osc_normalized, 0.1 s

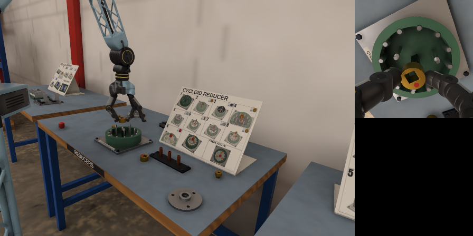R 422 -379 124, 0 1 -100, 26 -97 -1, 28, tips 0 -28 176, 30 95 176, 0 23 178, -30 95 176. Camera -582 -553 432, 95 -8 -29, -7 -100 5

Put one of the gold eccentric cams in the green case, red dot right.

[-0.003, -0.005, -0.003, -0.003, -0.007, -0.003, 0.83, 0.000, 0.000, 0.000, 0.000, 0.000, 0.000, 0.000, 0.000, 0.000, 0.000, 0.000, 0.000]
